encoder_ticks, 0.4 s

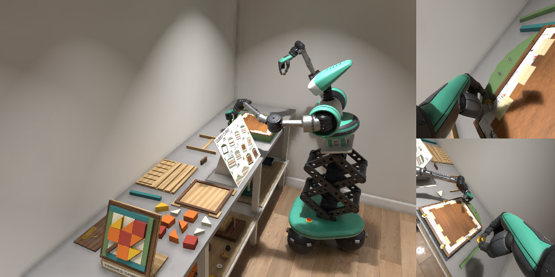R joints 126 56 -54 97 98 -108 23, 449 -239 418, -1 0 -100, 92 40 -1, 2, tips 15 34 125, 16 58 126, 7 45 62, -10 43 56, -22 42 51. L joints 93 12 -67 52 60 -63 15, 737 30 72, 1 -1 -100, -92 39 -1, 2, tips 15 -34 125, 16 -57 125, 6 -45 62, -10 -43 56, -22 -42 51. Torso joints 158. Base. Camera -102 2269 1089, 38 -82 -43, -91 -42 0
3487,2688,1437,3152,3163,816,2309,2,15,34,125,16,58,126,7,45,62,-10,43,56,-22,42,51,3108,2188,1282,2645,2732,1336,2217,2,15,-34,125,16,-57,125,6,-45,62,-10,-43,56,-22,-42,51,158,0,0,2048

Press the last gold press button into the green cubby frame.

3476,2689,1433,3154,3156,827,2304,0,16,47,121,18,46,121,7,45,62,-11,43,55,-21,41,52,3104,2186,1282,2640,2732,1338,2214,0,16,-36,124,16,-56,125,6,-45,62,-11,-44,55,-21,-42,51,159,0,0,2048
